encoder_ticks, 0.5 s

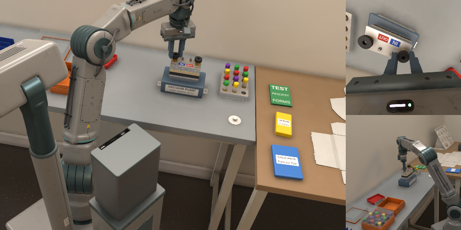R joints 49 25 -47 72 17 90 115, 151 -507 152, -1 0 -100, 47 88 0, 25. Torso joints 306. Base. Camera -530 354 931, 43 -56 -70, -73 -67 9
2607,2336,1514,2868,2247,3075,3354,25,306,0,0,2048

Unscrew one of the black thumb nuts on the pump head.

2697,2304,1667,2868,2179,3062,2621,19,306,0,0,2048
